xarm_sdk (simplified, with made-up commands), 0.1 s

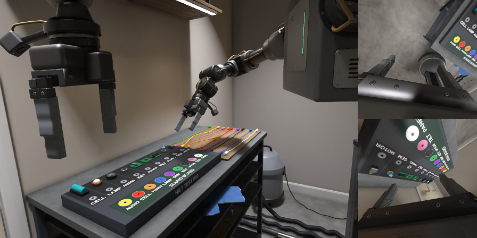R 493 -201 153, 38 58 -72, -67 71 22, 110. L 490 400 285, 0 0 -100, 0 -100 0, 110. Base. Camera 276 676 364, 26 -95 -19, -97 -25 -5
right.set_servo_cartesian([493.0, -200.7, 153.3, 163.3, 41.3, -148.1])
right.set_gripper_position(850)
left.set_servo_cartesian([490.1, 399.7, 284.7, 180.0, 0.0, 0.0])
left.set_gripper_position(850)
base.move(0.0, 0.0, 0.0)

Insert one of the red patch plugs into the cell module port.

right.set_servo_cartesian([472.8, -237.3, 138.1, 166.9, 45.4, -138.1])
left.set_servo_cartesian([490.1, 400.3, 284.4, 180.0, 0.0, 0.0])
